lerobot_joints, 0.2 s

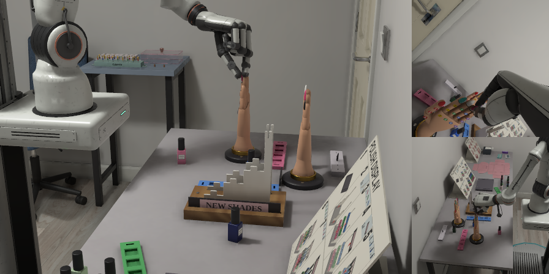R joints -47 2 133 -97 63 88, 514 199 267, 29 -34 -90, 94 -5 32, 0, tips 21 55 176, 23 74 179, 9 64 89, -14 61 80, -31 59 72. Torso joints 586. Base. Camera 693 -1384 627, -17 93 -33, 98 17 -1
{"j1.pos": -47.3, "j2.pos": 2.2, "j3.pos": 133.0, "j4.pos": -96.9, "j5.pos": 62.8, "j6.pos": 87.9, "grip.pos": 0, "thumb_x.pos": 20.9, "thumb_y.pos": 54.9, "thumb_z.pos": 176.4, "index_x.pos": 23.4, "index_y.pos": 74.2, "index_z.pos": 178.6, "middle_x.pos": 9.3, "middle_y.pos": 63.9, "middle_z.pos": 88.7, "ring_x.pos": -14.0, "ring_y.pos": 60.8, "ring_z.pos": 79.5, "little_x.pos": -31.0, "little_y.pos": 59.1, "little_z.pos": 72.4, "t1.pos": 585.7, "forward.pos": 0.0, "left.pos": 0.0, "turn_left.pos": 0.0}

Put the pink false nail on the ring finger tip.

{"j1.pos": -47.2, "j2.pos": 2.4, "j3.pos": 133.1, "j4.pos": -97.2, "j5.pos": 62.7, "j6.pos": 88.4, "grip.pos": 0, "thumb_x.pos": 23.6, "thumb_y.pos": 65.5, "thumb_z.pos": 173.4, "index_x.pos": 25.2, "index_y.pos": 62.4, "index_z.pos": 175.4, "middle_x.pos": 9.3, "middle_y.pos": 63.9, "middle_z.pos": 88.6, "ring_x.pos": -14.3, "ring_y.pos": 60.5, "ring_z.pos": 79.8, "little_x.pos": -30.3, "little_y.pos": 58.9, "little_z.pos": 72.7, "t1.pos": 585.5, "forward.pos": -0.1, "left.pos": -0.2, "turn_left.pos": 0.0}
